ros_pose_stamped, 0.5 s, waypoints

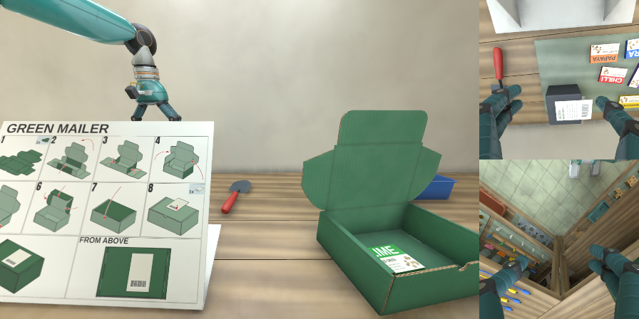R 335 -275 170, 17 0 -99, 2 100 0, 84, tips 0 -52 145, 12 49 147, -12 49 147. L 341 584 217, 7 4 -100, -60 80 -1, 103, tips 0 60 145, 12 -60 146, -12 -60 147. Base. Head 46 16. Camera 173 67 280, 67 69 -27, 72 -70 0
right_pose: {position: {x: 0.3349, y: -0.2747, z: 0.1700}, orientation: {x: 0.010, y: 0.996, z: 0.000, w: 0.085}}
right_gripper: {position: 0.0839}
right_thumb: {thumb_x: 0.0000, thumb_y: -0.0516, thumb_z: 0.1452}
right_index: {index_x: 0.0115, index_y: 0.0494, index_z: 0.1466}
right_middle: {middle_x: -0.0115, middle_y: 0.0494, middle_z: 0.1467}
left_pose: {position: {x: 0.3408, y: 0.5842, z: 0.2174}, orientation: {x: -0.318, y: 0.947, z: 0.008, w: 0.042}}
left_gripper: {position: 0.1027}
left_thumb: {thumb_x: 0.0000, thumb_y: 0.0602, thumb_z: 0.1452}
left_index: {index_x: 0.0115, index_y: -0.0596, index_z: 0.1465}
left_middle: {middle_x: -0.0115, middle_y: -0.0597, middle_z: 0.1469}
base: {forward: 0.0000, left: 0.0000, turn_left: 0.000}
head: {pan: 0.800, tilt: 0.274}

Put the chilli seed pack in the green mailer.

right_pose: {position: {x: 0.3350, y: -0.2746, z: 0.1699}, orientation: {x: 0.010, y: 0.996, z: -0.001, w: 0.085}}
right_gripper: {position: 0.0836}
right_thumb: {thumb_x: 0.0000, thumb_y: -0.0515, thumb_z: 0.1452}
right_index: {index_x: 0.0115, index_y: 0.0497, index_z: 0.1466}
right_middle: {middle_x: -0.0115, middle_y: 0.0490, middle_z: 0.1466}
left_pose: {position: {x: 0.2435, y: 0.7413, z: 0.1284}, orientation: {x: -0.302, y: 0.952, z: 0.009, w: 0.046}}
left_gripper: {position: 0.1026}
left_index: {index_x: 0.0115, index_y: -0.0600, index_z: 0.1468}
left_middle: {middle_x: -0.0115, middle_y: -0.0593, middle_z: 0.1469}
base: {forward: 0.0000, left: -0.0001, turn_left: 0.000}
head: {pan: 0.799, tilt: 0.275}
